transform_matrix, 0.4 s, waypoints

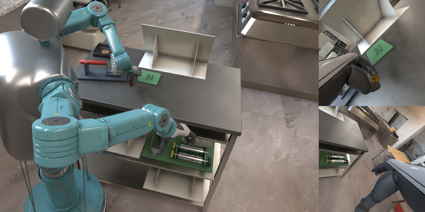R 386 -442 197, 0 0 -100, 100 0 0, 96, tips 15 -12 123, 21 106 124, 4 106 125. L 481 145 45, 0 0 -100, -66 -75 0, 19, tips 15 -29 124, 24 -62 125, 6 -63 125. Base. Camera 2 -919 904, 40 64 -66, 88 -46 9
right matrix: -0.001 1.000 0.000 0.386 1.000 0.001 0.000 -0.442 0.000 0.000 -1.000 0.197; gripper: 0.096; thumb: 0.015 -0.012 0.123; index: 0.021 0.106 0.124; middle: 0.004 0.106 0.125
left matrix: 0.748 -0.663 0.004 0.481 -0.663 -0.748 0.000 0.145 0.003 -0.003 -1.000 0.045; gripper: 0.019; thumb: 0.015 -0.029 0.124; index: 0.024 -0.062 0.125; middle: 0.006 -0.063 0.125
base: 0.000 0.000 0.000

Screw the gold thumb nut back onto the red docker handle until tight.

left matrix: 0.748 -0.663 0.003 0.475 -0.663 -0.748 0.001 0.170 0.002 -0.003 -1.000 0.144; gripper: 0.003; thumb: 0.016 -0.038 0.121; index: 0.023 -0.058 0.125; middle: 0.006 -0.058 0.124
